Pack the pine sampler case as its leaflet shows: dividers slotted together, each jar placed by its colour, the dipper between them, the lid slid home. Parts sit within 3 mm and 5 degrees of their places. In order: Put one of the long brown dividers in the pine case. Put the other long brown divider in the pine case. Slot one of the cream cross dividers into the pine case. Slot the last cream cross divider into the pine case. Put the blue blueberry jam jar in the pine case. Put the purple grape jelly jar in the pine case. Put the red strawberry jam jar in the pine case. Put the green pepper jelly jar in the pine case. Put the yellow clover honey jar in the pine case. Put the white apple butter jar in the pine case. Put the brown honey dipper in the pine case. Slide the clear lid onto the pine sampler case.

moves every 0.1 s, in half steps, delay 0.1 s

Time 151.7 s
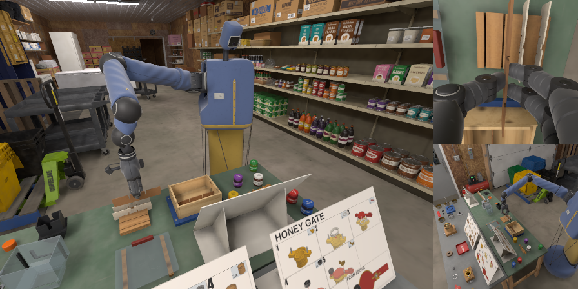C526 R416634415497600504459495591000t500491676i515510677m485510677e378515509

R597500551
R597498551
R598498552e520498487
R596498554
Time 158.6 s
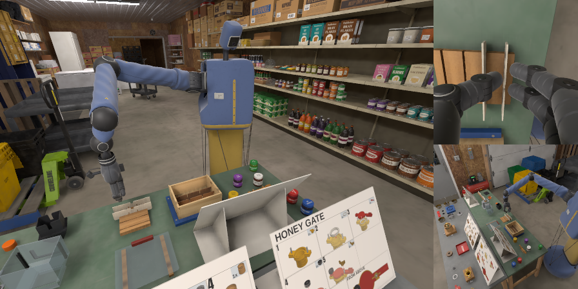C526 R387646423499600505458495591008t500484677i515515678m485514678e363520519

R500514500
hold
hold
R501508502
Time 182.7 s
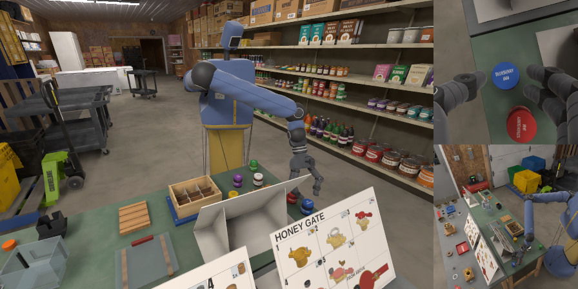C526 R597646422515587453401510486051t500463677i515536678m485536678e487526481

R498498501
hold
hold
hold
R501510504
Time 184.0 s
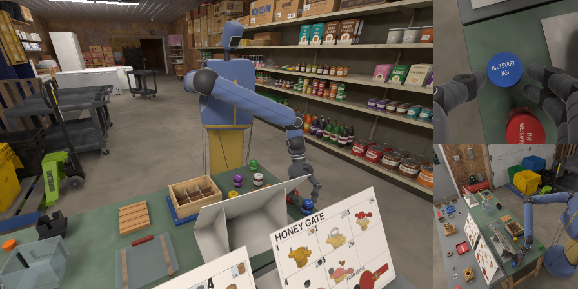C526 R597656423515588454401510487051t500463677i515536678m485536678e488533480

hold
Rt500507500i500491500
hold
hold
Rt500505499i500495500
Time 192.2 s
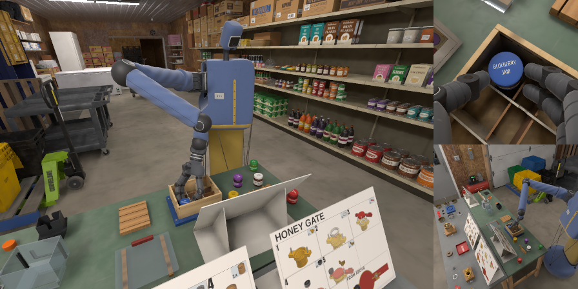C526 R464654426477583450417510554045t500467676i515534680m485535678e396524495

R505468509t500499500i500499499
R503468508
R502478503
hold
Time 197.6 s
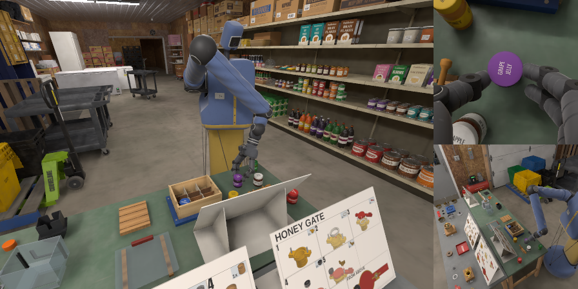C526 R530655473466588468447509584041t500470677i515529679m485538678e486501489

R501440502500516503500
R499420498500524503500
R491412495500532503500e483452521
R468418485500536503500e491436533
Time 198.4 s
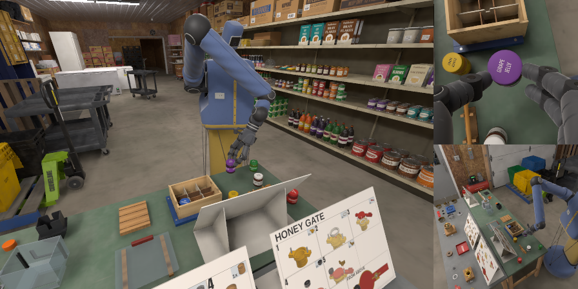C526 R519630469454587484481508598041t500471677i515529679m485538678e480481498

R406492462500532503500e444506491
R405494461500532503500e442514485
R404494464498532504500e445516485
R404494464498532504500e446518487
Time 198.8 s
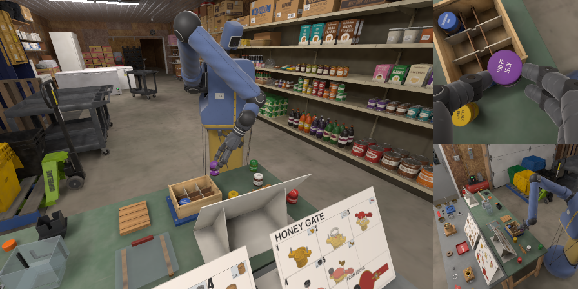C526 R498629460450586495505508600040t500471677i515529679m485538678e468480498

R407494464499530506500e450520489
R406494462501530504500e453522489
R406494462498530504500e453522489
R407496464498532504500e456524489
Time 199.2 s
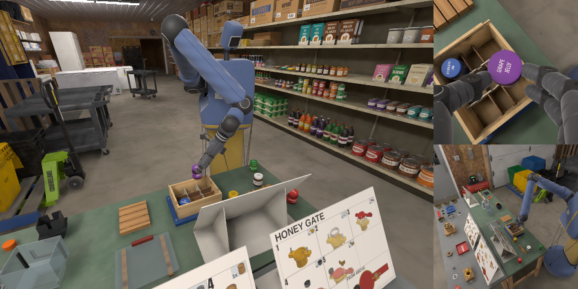C526 R477629451448585508529508595040t500471677i515529679m485538678e456483495

R413502465498530504500
R436530474500522503500
R460558486500512503500
R483568495
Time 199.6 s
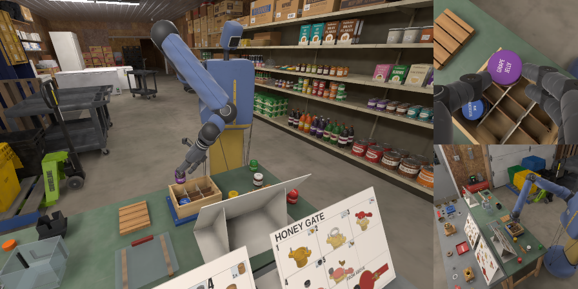C526 R459632443450584519548509587040t500471677i515529679m485538678e446489493

R498558501
R504546502e511538481
R504530502498500501500
R502514503
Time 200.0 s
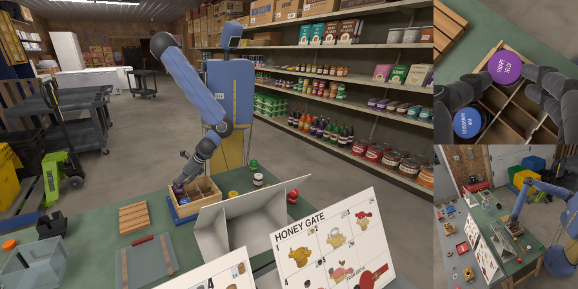C526 R456645442449584520550510586040t500471677i515529679m485538678e446498488

hold
R501496502
hold
R504498502
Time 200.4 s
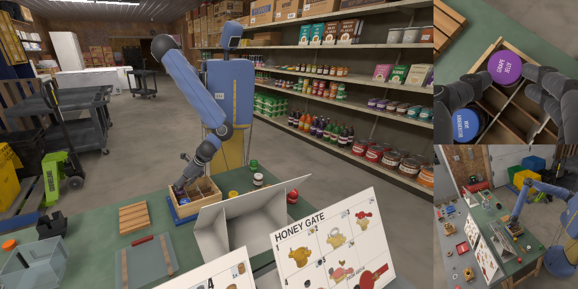C526 R456648442449584519550510586040t500471677i515529679m485538678e446500487

R506510501500498503500
R504520499501498504500
R504524499502498506500
R504520502
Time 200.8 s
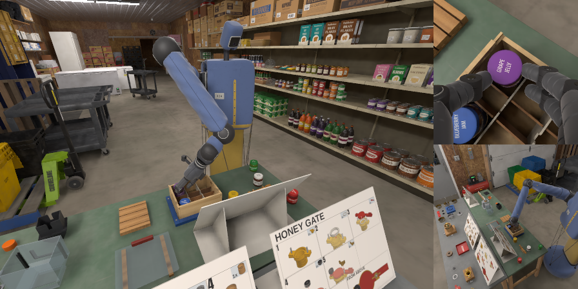C526 R456651442447583519549511587040t500471677i515529679m485538678e448502486

R502512503500500503500
R500508503
hold
hold
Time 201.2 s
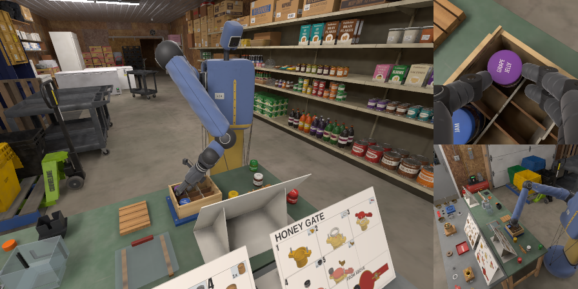C526 R456655442446582520548511587040t500471677i515529679m485538678e451506485

hold
R501498502t500499500i500498499
Rt500499500i500499500
Ri500501500m500501500
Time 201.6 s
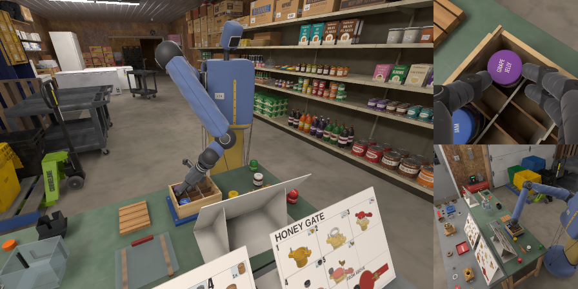C526 R456655442446582519548511587042t500470677i515530679m485538678e451506484

Rt500499500i500502500m500503500
Rt500498500i500503500
Rm500501500
Rm500497500
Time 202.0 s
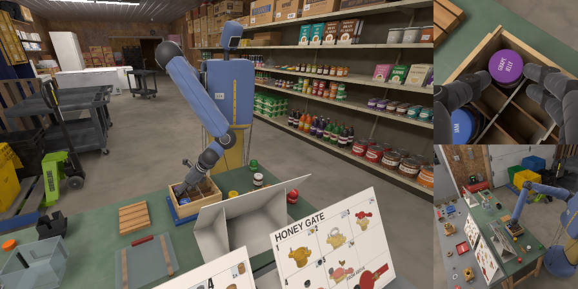C526 R456655442446582519548511587046t500468677i515533679m485541678e451506484

Rt500497500i500503499m500494500
Ri500502499m500494500
Ri500501499
R501494502
R506484501i500499500
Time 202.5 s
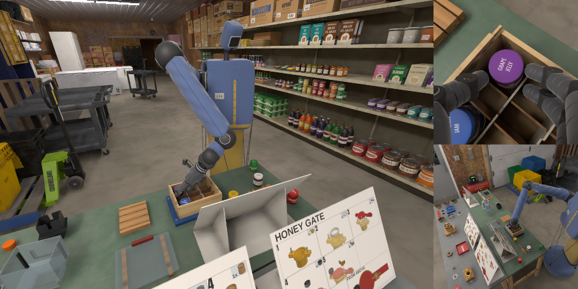C526 R456655442446582519548511587047t500465677i515535678m485535678e451506484

R508476501m500499500
R510468500
R507468499
R506478501
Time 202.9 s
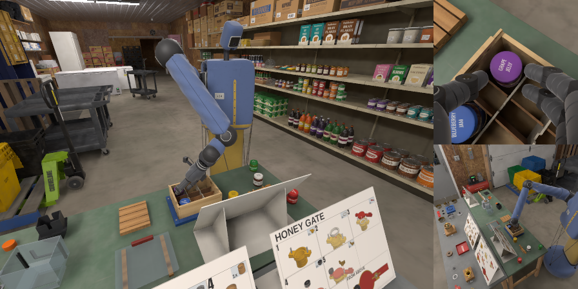C526 R457651442446582519548511587046t500465677i515534678m485534678e451504485

hold
hold
hold
R501480502498500497500t500497500i500502500m500502500e497486505
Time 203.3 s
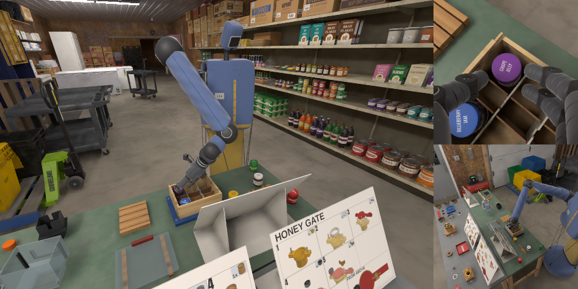C526 R458648442446582519548511587046t500465677i515534678m485534678e451502486

R504460502495500494500
R518442503490502487500t500498500
R537438504488502484500
R564456500488502482500
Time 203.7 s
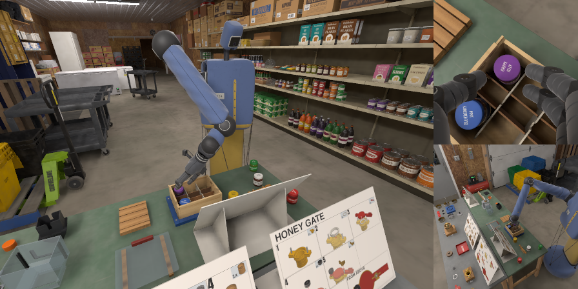C526 R459642442450585516549512586050t500463677i515535678m485535678e446495489

R594482499487502480500
R606498498487502480500e499504498
R606500498487502480500e505506496
R605500500487502480500e501510494
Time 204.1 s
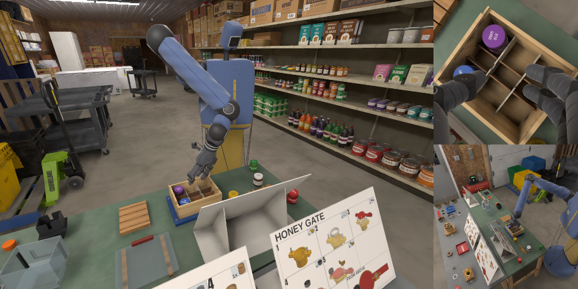C526 R477637441463592508552514584051t500463677i515536678m485536678e442491492

R605498500487502480500e499514493
R604498499487502480500e501516492
R607500499487502480500e505518491
R605502500487502480500e507520489
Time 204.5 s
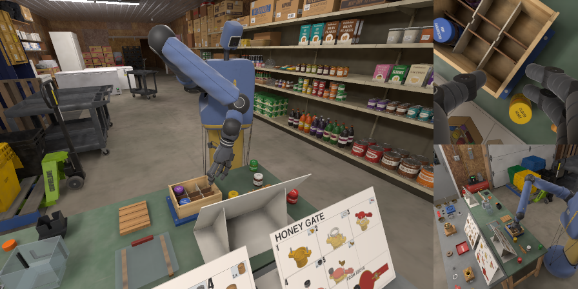C526 R500637441476597500556514582051t500463677i515536678m485536678e444492491

R608502501487502480500e508522488
R607502499487502480500e513522487
R605502500484502480500e514526486
R605502500484502480500e517526486
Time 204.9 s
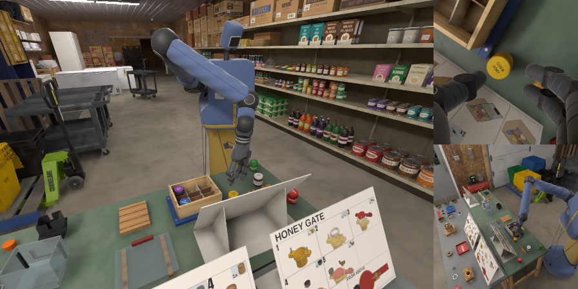C526 R523637441490599491559514580051t500463677i515536678m485536678e447495489

R605502500487502480500e520526487
R606500498487502480500e523526487
R607502499485502478500e527530486
R607502499484502480500e529532485
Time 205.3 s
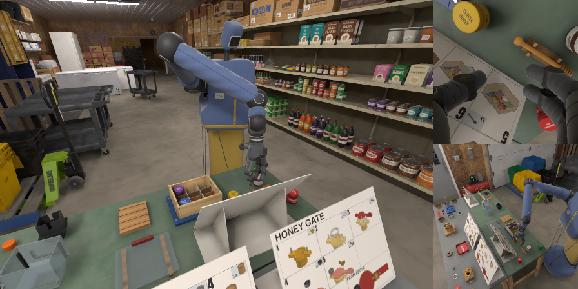C526 R546638440503598481562513577051t500463677i515536678m485536678e453499487

R607502499485500481500e534532485
R608502501487500480500e537534486
R602506500485502478500e536536487
R592516500484502480500
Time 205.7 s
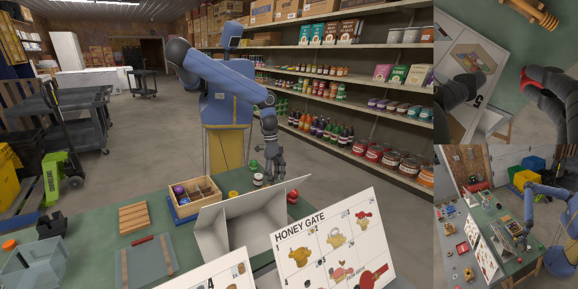C526 R569638440516594472565511575051t500463677i515536678m485536678e461504485

R574528500485502481500
R545536502489500486500
R518534501491500489500
R503520500
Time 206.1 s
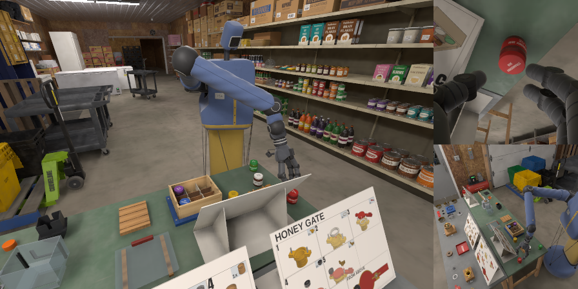C526 R585643440527589463568510573051t500463677i515536678m485536678e467513482

R498506501
hold
hold
hold
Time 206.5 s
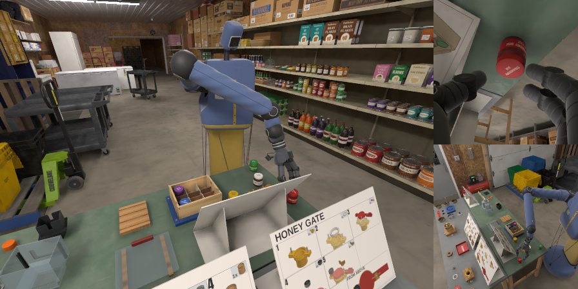C526 R585646440530587461568509573051t500463677i515536678m485536678e466516481

hold
hold
R501500502
hold
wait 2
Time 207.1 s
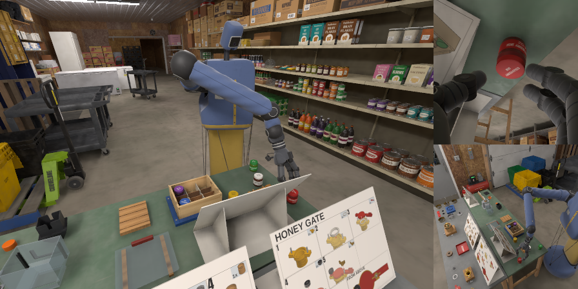C526 R585646440530587461568509573051t500463677i515536678m485536678e466516481

R502508506
R503520510e508512497
R505530509
R505532506502500499500
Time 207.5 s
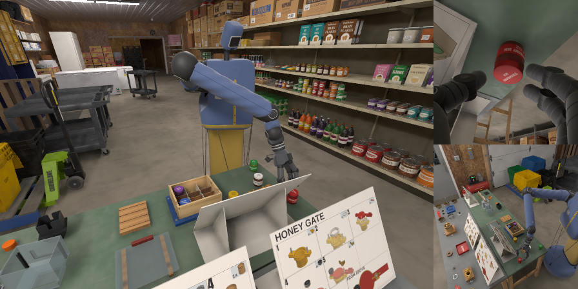C526 R585649441530587461568509573051t500463677i515536678m485536678e466517481

R501532504
R500524503500500500500
hold
R501500502
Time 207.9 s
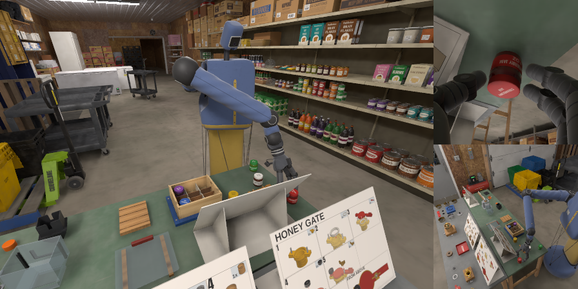C526 R585656441530587462568508573051t500463677i515536678m485536678e467522480

hold
hold
Rt500507500i500501500m500491500
hold
hold
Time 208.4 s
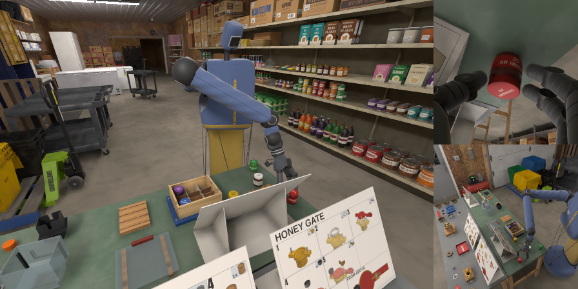C526 R585656441530587462568509573046t500465677i515536678m485532679e467522480

Rt500503500m500494500
Rt500505499m500492498
Rt500507498m500489497
Rt500508498m500487496
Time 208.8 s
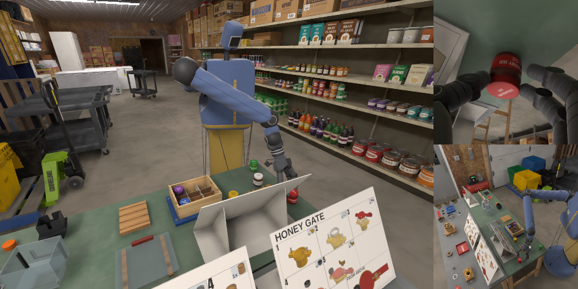C526 R585656441530587462568509573042t500468677i515536678m485529679e467522480

Rt500510497m500486495
Rt500511497m500485495
Rt500512497m500484495
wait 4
R502496503
hold
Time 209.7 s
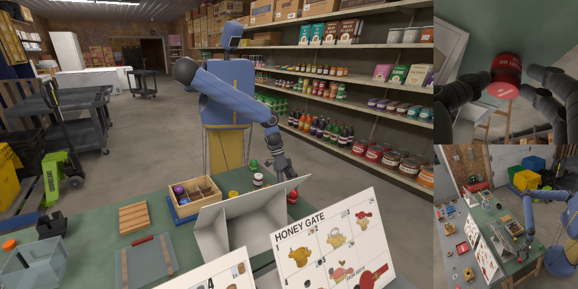C526 R585656441530587462568509573041t500469677i515536678m485529678e467522480

hold
hold
R501486502
R501472502500498500500
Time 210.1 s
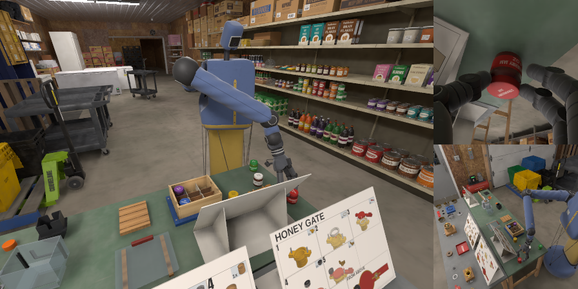C526 R585656441530587462568509573041t500469677i515536678m485529678e467522480

R501450502499494498500e488470507
R501432502499492498500e482456512
R500410503499488498500e471446515
R492400503499484498500e458444518
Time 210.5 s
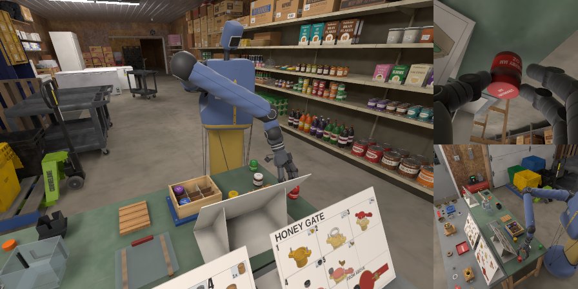C526 R585646441532587462565509575041t500469677i515536678m485529678e465515481

R460420501499482498500e427456517
R425452499499482498500e400476516
R399474496499482498500e380490516
R391490498499482498500e377500519
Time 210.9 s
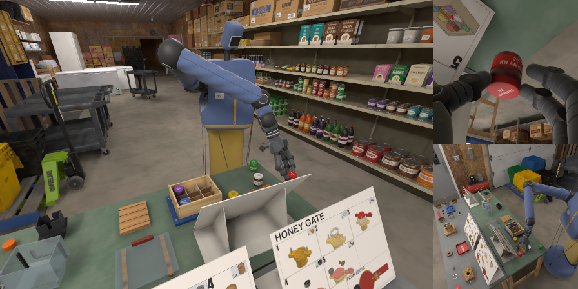C526 R577630441537586465556509583041t500469677i515536678m485529678e450504485

R389498499499484498500e375506523
R393498501500484497500e379510528
R393496501502484499500e385510533
R389496499500484500500e385512538
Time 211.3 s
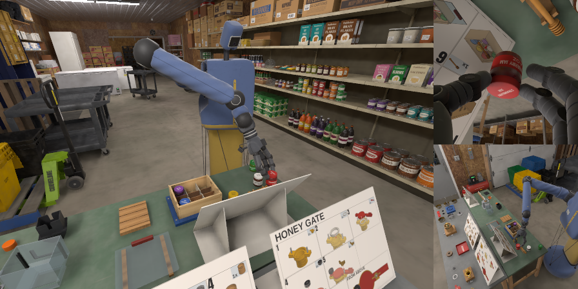C526 R553629440543585469545510589041t500469677i515536678m485529678e423504490

R391496498499484498500e390512542
R392496499499484498500e394514546
R393496501499484498500e401514549
R393498498499484498500e406514552
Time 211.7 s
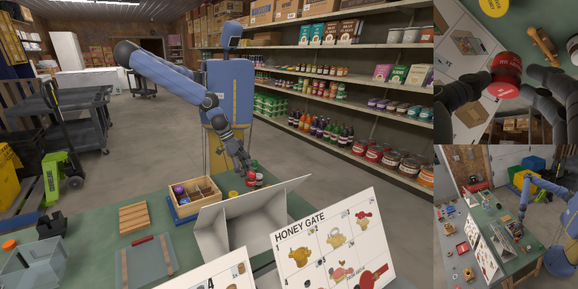C526 R529629439547584474534510594041t500469677i515536678m485529678e399505499

R393496498499484498500e402534553
R393496498499484498500e396552555
R391496498499484498500e410540557
R395502500500486500500e420542554
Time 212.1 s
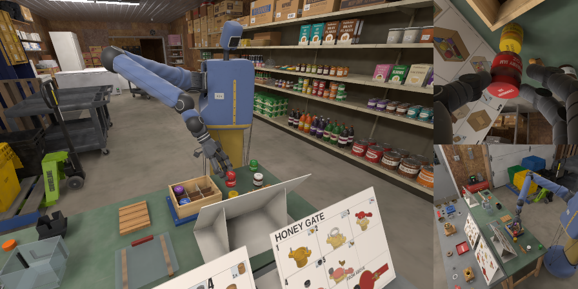C526 R505628438551583479522511597041t500469677i515536678m485529678e377511511

R418526499500488500500e435562537
R442554501500490500500e460560517
R472568500e488548497
R494564499e500538487
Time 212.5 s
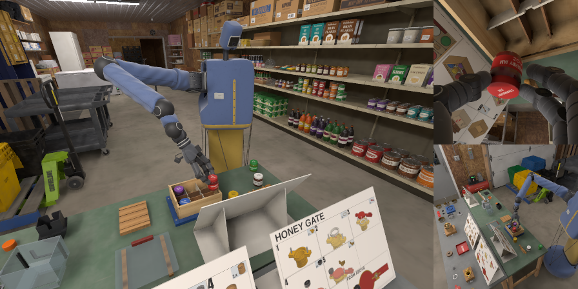C526 R486635437553583483513511598041t500469677i515536678m485529678e364521519

R504550502e504530486
R502534503
R500516503
hold
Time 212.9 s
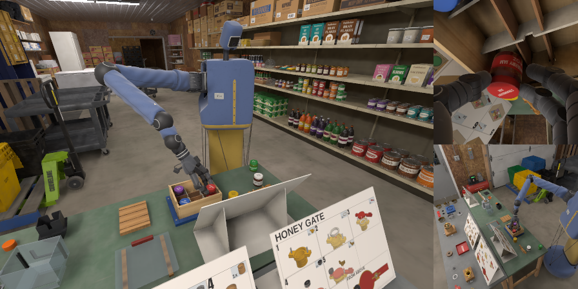C526 R485647437553583484513511599041t500469677i515536678m485529678e364527516

hold
hold
hold
R501510502499500498500
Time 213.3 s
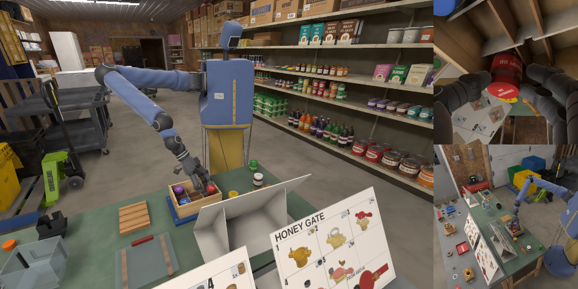C526 R485648437553583483513511599041t500469677i515536678m485529678e364528516

R500522500
R499524498500502497500
R502516499
R502512503
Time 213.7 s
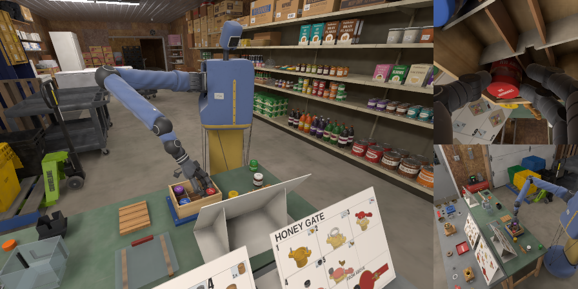C526 R485652436554582483514511598041t500469677i515536678m485529678e364531516

R504508502
hold
hold
hold
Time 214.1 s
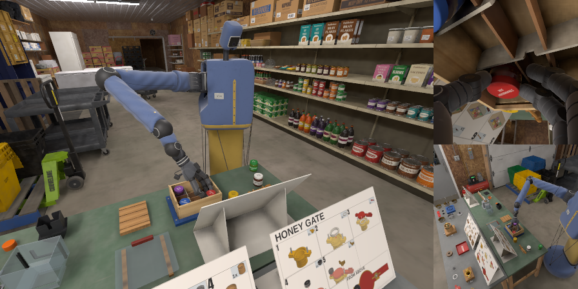C526 R485654436554582483514511598041t500469677i515536678m485529678e364533515

R501498502t500501500m500498500
Rt500501500m500499500
Rt500499500i500501500m500501500
Rt500498500i500503500m500501500
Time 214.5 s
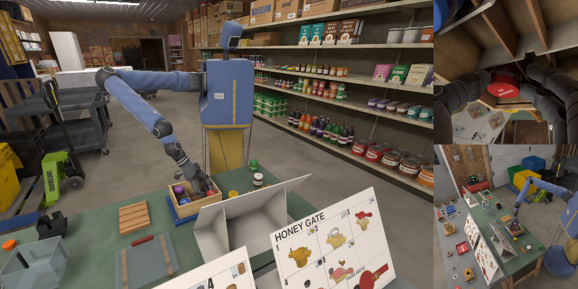C526 R485654436554582483514511598042t500469677i515536678m485530679e364533515

Rt500497500i500502500m500502500
Ri500500499
Ri500499500
hold
Rt500499499i500499500m500503499
R502496503i500499500
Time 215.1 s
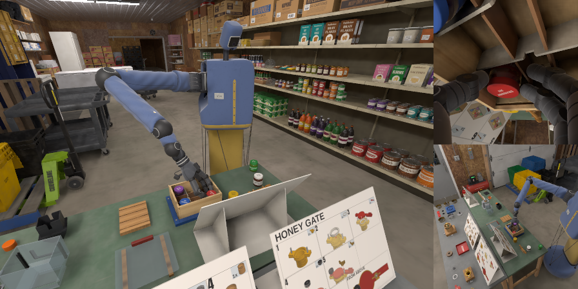C526 R485655436554582483514511598046t500466677i515537678m485532679e364533515

R502494503t500499500
R498486504i500497500m500501500
R495476504
R495468504e496482508
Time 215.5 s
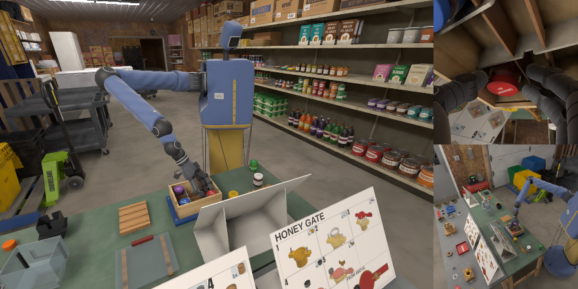C526 R484653437554582483514511598048t500465677i515535678m485534678e363533516

R497468502m500499500
R500480503
R501490502
hold
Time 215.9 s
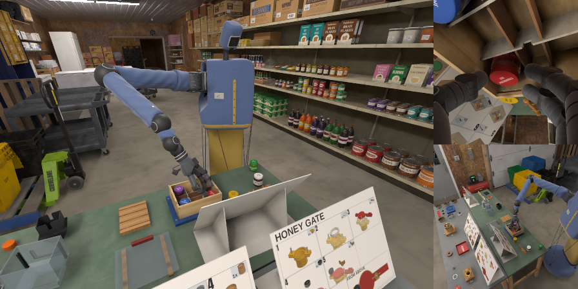C526 R484648437554582483514511598047t500464677i515534678m485534678e362529517

hold
R501482502498498501500t500498500i500502500m500502500
R504462505500496503500
R514444514500494503500
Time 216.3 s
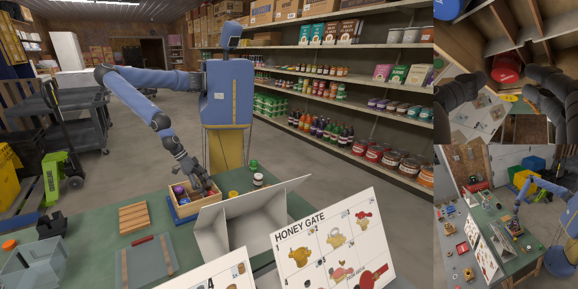C526 R483646437554582483513512598048t500464677i515534678m485534678e362528518

R530440528501490504500
R550458550501488504500m500501500e521466491
R569484568501488504500
R580498577501488504500
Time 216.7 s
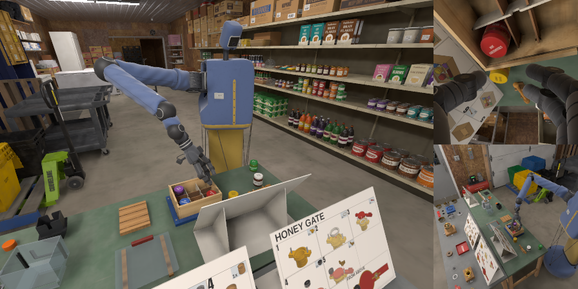C526 R491636445553584487506512599051t500463677i515536678m485536678e364521518

R577502577502488503500
R578500579502488503500e533492471
R577500577501488504500e539488469
R577500577500488503500e543490468
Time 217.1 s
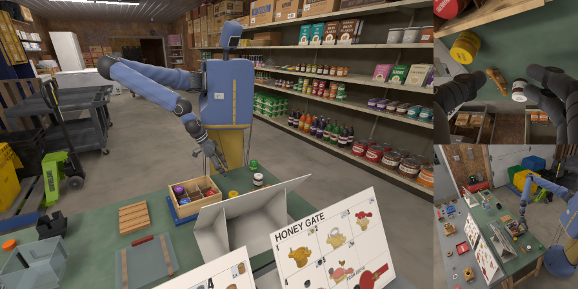C526 R507637462552585492497511599051t500463677i515536678m485536678e372519512

R577500577501488502500e545494467
R575500575502488503500e553490463
R577500577501488504500
R577500577501488504500
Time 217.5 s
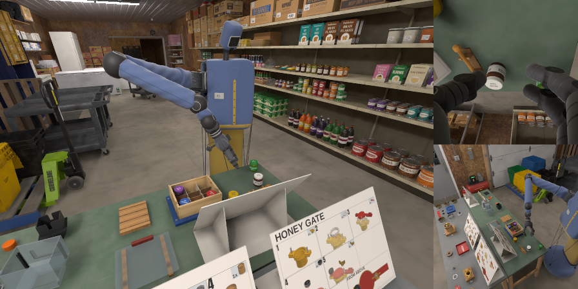C526 R523637478550587497488511599051t500463677i515536678m485536678e383515505

R577500577501488502500
R577500577501488502500e570494462
R575502575501488504500e581490461
R568512566501488504500e578500463
